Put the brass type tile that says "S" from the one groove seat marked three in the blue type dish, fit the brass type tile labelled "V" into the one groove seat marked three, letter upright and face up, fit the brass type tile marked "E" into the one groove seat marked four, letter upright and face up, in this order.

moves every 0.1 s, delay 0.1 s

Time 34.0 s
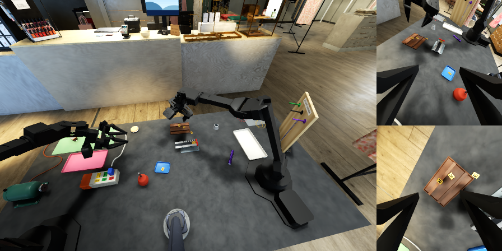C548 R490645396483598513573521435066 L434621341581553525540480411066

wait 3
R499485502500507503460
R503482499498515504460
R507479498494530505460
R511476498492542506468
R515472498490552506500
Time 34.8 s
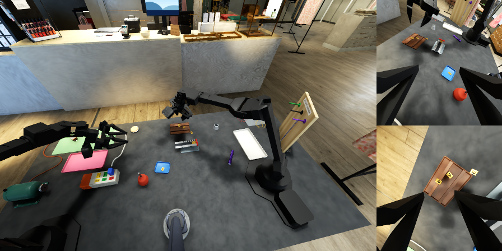C548 R490645396484598512567520428049 L434621341581553525540480411066

R517469499490557506500
R517470499489559506500
R516473499490559505500
R511482502490560504500
R507492507490560503500
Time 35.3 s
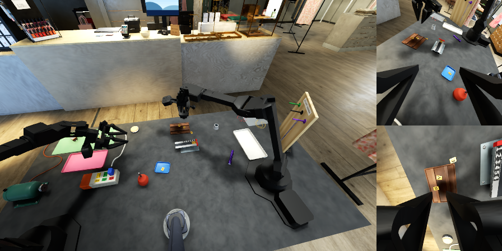C548 R496641394488599506491505401021 L434621341581553525540480411066

R501503511491561503500
R496514515491561502500
R494521516491561501500
R493522516491560500500
R494522517492556500500
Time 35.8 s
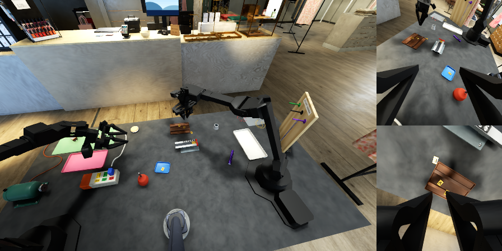C548 R497647396491600500418493443021 L434621341581553525540480411066

R495522516494550500500
R497521513496537500500
R497519508498524500500
R497512506500513501500
R497506505
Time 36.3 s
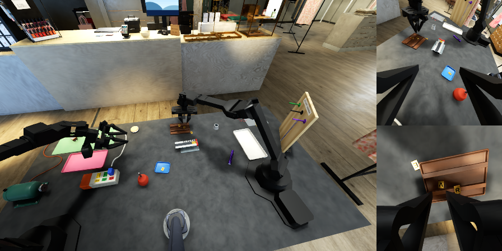C548 R497658400494600495400494501021 L434621341581553525540480411066

R498501504
hold
hold
hold
hold
